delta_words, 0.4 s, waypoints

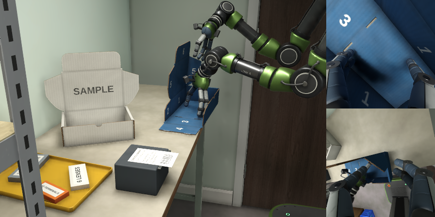R 158 271 1472, -39 91 -15, 43 33 84, 60, tips 0 -40 145, 12 39 147, -12 36 146. L 126 459 1299, -22 97 -11, -38 2 93, 119, tips 0 69 146, 12 -67 147, -12 -67 147. Base. Camera 1279, 0 33 94, 100 0 0

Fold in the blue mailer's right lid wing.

R left 31 up 12 away 38 tipnear 4 ccw 4 tipright 12 open 1t500500500i500500500m500502500 L left 2 down 15 away 1 tipaway 3 cw 1 tipleft 2 close 15t500501500i500500500m500539504 B500500500
